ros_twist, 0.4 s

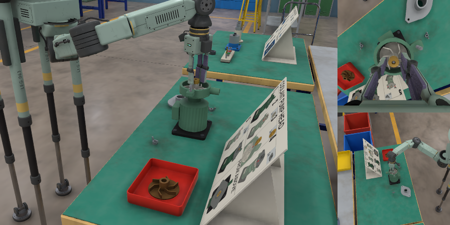R 751 161 201, 0 0 -100, 19 98 0, 35. Base. Camera 1318 -735 585, -54 71 -44, 79 62 3

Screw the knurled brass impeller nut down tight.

twist: {linear: {x: -0.001, y: 0.000, z: -0.001}, angular: {x: 0.00, y: 0.00, z: 1.71}}
gripper: {position: 0.013}
cmd_vel: {linear: {x: 0.000, y: 0.000}, angular: {z: 0.000}}
